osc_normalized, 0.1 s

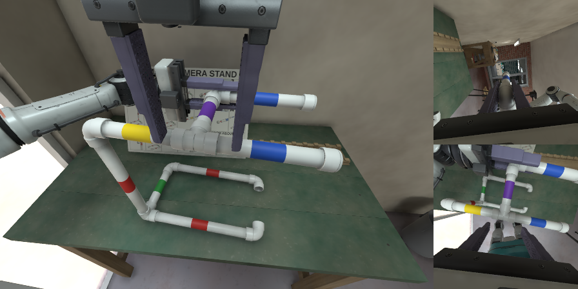R 316 -18 396, 2 1 -100, -30 -95 -2, 88. L 477 -118 354, -31 -95 1, 0 1 100, 33. Base. Head -10 44. Camera 151 -14 536, 71 -13 -69, -17 -98 0

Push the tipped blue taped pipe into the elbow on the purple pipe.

[0.021, -0.127, 0.012, 0.025, -0.041, 0.103, -0.22, 0.000, 0.000, 0.000, 0.000, 0.000, 0.000, 0.16, 0.000, 0.000, 0.000, 0.000, 0.000]
